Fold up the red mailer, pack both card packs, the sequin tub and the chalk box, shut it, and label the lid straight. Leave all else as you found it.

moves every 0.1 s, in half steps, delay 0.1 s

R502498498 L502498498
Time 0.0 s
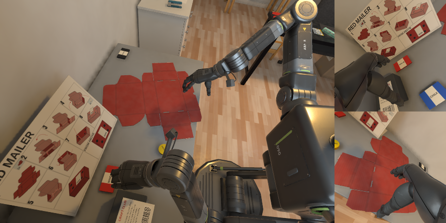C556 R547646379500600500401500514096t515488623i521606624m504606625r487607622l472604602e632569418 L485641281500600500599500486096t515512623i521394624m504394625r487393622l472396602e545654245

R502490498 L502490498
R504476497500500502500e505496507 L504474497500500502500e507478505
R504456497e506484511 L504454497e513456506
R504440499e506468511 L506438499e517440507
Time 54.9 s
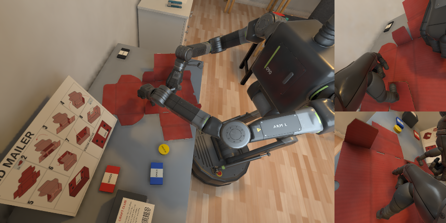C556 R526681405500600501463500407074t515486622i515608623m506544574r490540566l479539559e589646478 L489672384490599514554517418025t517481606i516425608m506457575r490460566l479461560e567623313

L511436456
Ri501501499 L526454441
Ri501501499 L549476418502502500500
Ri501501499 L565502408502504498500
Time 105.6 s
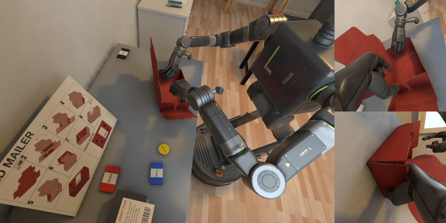C556 R509676432431570482522496402006t516537623i520558624m505558624r488557621l473558609e607643489 L526647372492597521536522409026t515482624i515425625m507456574r490460566l479461560e579621277

R504524499499500508500
hold
Rt503525489i500488496m500494498r500499500
hold
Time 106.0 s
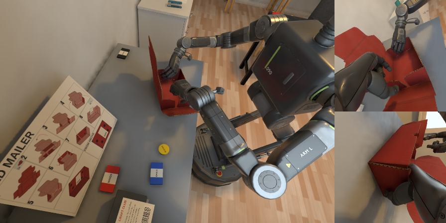C556 R509677432430569482521496402006t516537623i521558624m504557624r487556621l472557609e608644488 L526647372492597521536523409026t515482624i515425625m507456574r490460566l479461560e579621277

hold
L490502546495494497500t500506500i500494500
L483508590489488494500t500510500i500490500
L488530616480480489500
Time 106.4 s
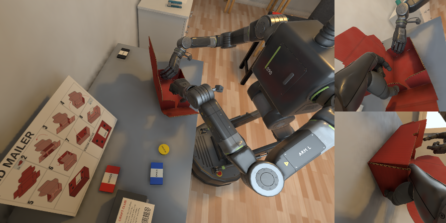C556 R509677432429569482521497402006t516537623i521558624m504557625r487556621l472557609e608644488 L525648377493598520538521410031t515485624i515422625m507456574r490460566l479461560e578621278

L495554598476474488500
L499582565476474490500
L498600533480478491500
L499598508487486494500
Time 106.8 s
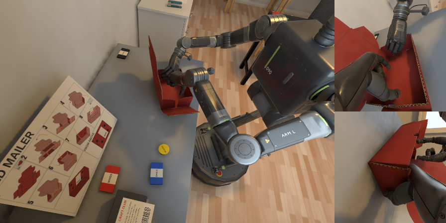C556 R509677432429568482521496402005t516537623i521558625m504557625r487556621l472557609e608644488 L524659393498600504552504415041t515491624i515415625m507456574r490460566l479461560e569621298

L500578502e510528512
L500556498e509520503
L498542498e508516501
L500532498e508514501
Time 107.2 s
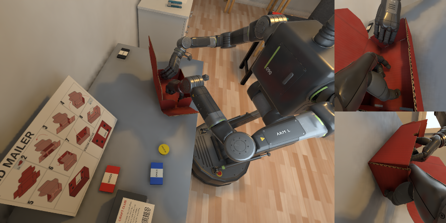C556 R509677432429569482521496402005t516537623i521558625m504557625r487556621l472557609e608644488 L525674394500600500556500417041t515492624i515415625m507456574r490460566l479461560e570627303

L499530496
L499534496
L500534498
L500526498
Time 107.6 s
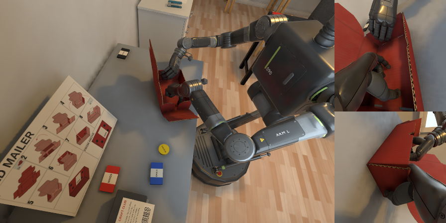C556 R510677431429569484520497402006t515536623i522557624m504557625r487557621l472557609e608644488 L525679393500600500556500417041t516491624i515415625m507456574r490460566l479461560e572629303

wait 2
R501524504t503522491i499492496m501494497l500499500 Lt498500500i499498500
R499528504t502519493i499493497m501495498
R499532504t502516494i499494498m500496498 Lt498500501
R501534504t502515495i499495499r501498499
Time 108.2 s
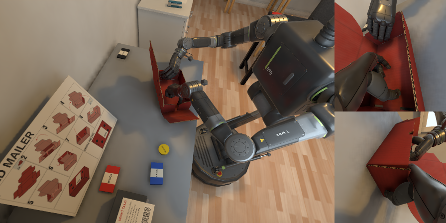C556 R510677431429569485519498402006t515536623i521557624m504558625r487558622l472557609e608644488 L525680393500600500556501417041t515492624i515415625m507456574r490460566l479461560e572630303

Rt502514495i500496498m500497498 Lt499501501
R499534506t502513496i500496499
R499530506t502512496r500499500 Lt499502500i500499501
R499526506i500497499m500497499
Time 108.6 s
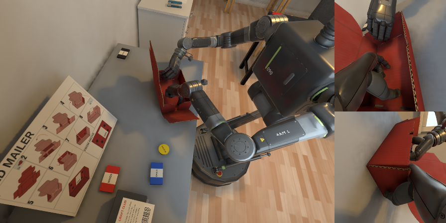C556 R510677431430569485519498402007t514536624i521558624m504558625r488558621l472557609e607644488 L525680393500600500556500417041t515491625i515414625m507456574r490460566l479461560e572630304

R499524504
Rt502511496 Lt499499500i500503500
Lt500492499i501509499m500500498r500500498l500500498
Rt502511497 Lt501484499i502517498m500500497r500500497l501500497
